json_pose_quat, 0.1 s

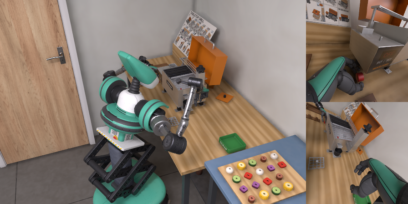R 307 -367 272, 0 0 -100, 94 33 0, 38, tips 15 20 124, 24 73 125, 6 73 125, -10 40 66, -21 39 60. L 614 277 19, -37 -64 -67, -84 53 -5, 36, tips 15 -22 124, 24 -72 126, 6 -73 125, -10 -41 66, -22 -39 60. Base. Camera -807 -1211 1265, 55 60 -58, 72 -69 -4
{"right": {"position": [0.307, -0.367, 0.272], "rotation": [0.000, -0.577, -0.817, -0.001], "gripper": 0.038, "thumb": [0.015, 0.020, 0.124], "index": [0.024, 0.073, 0.125], "middle": [0.006, 0.073, 0.125], "ring": [-0.010, 0.040, 0.066], "little": [-0.021, 0.039, 0.060]}, "left": {"position": [0.614, 0.277, 0.019], "rotation": [0.345, 0.433, -0.805, 0.214], "gripper": 0.036, "thumb": [0.015, -0.022, 0.124], "index": [0.024, -0.072, 0.126], "middle": [0.006, -0.073, 0.125], "ring": [-0.010, -0.041, 0.066], "little": [-0.022, -0.039, 0.060]}, "base": [0.000, 0.000, 0.000]}

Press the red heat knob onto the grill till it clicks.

{"right": {"ring": [-0.010, 0.041, 0.066], "little": [-0.022, 0.039, 0.060]}, "left": {"gripper": 0.028, "thumb": [0.015, -0.025, 0.124], "index": [0.024, -0.066, 0.126], "middle": [0.006, -0.068, 0.125], "little": [-0.021, -0.039, 0.060]}}
